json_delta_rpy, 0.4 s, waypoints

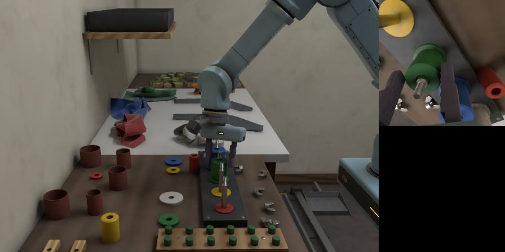R 573 54 71, 9 21 -97, 92 -39 0, 47. Base. Camera 635 910 444, -1 -95 -32, -100 1 0

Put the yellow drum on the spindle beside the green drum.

{"arm": {"position": {"x": 26.6, "y": 23.3, "z": 50.9}, "rotation": {"roll": 2.3, "pitch": -1.0, "yaw": -2.9}}}
